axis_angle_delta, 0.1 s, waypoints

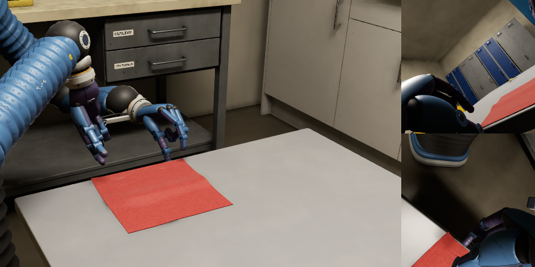R 579 -67 55, 59 -41 -70, -37 63 -68, 29, tips 16 10 144, 15 73 142, 6 34 79, -9 32 71. L 696 66 14, 61 -53 -60, -59 21 -78, 30, tips 16 -9 144, 15 -73 142, 6 -35 80, -9 -31 70. Camera 1002 -994 560, -21 89 -41, 97 24 3

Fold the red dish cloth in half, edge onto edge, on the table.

right position: -0.1 -0.1 0.2; rotation: 0.35 0.32 -0.88 14.8; gripper: 2.9; thumb: -0.1 0.0 0.0; index: 0.0 0.1 0.0; middle: 0.0 0.0 0.0; ring: 0.0 0.0 0.0
left position: 0.0 0.0 0.0; rotation: -0.30 -0.22 -0.93 0.1; gripper: 2.9; thumb: -0.1 0.0 0.0; index: 0.0 -0.1 -0.1; middle: 0.0 0.0 0.0; ring: 0.0 0.0 0.0
